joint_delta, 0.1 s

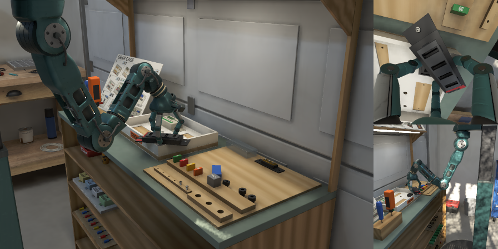R joints -15 17 120 -22 -101 -156, 474 65 918, 0 0 -100, -94 33 0, 66, tips 0 -39 151, 42 24 152, -32 19 151. Torso joints 666. Base. Camera -194 -1018 1389, 55 77 -32, 81 -58 -1

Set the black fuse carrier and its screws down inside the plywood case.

R500500500500500500484t500506498i482490496m508495498 B500500500
